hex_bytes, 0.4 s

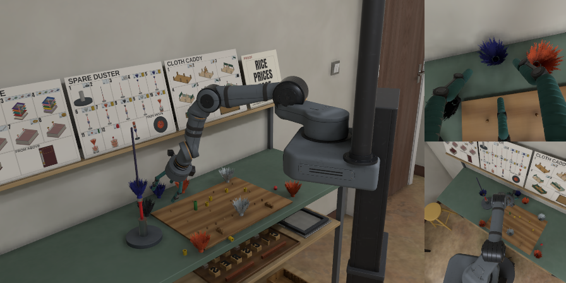R -238 821 1639, -41 80 44, 37 -30 88, 98. Base. Camera 888, -1 35 94, 100 4 0

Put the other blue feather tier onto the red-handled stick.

82583984A7F17FD7F13C0800800800
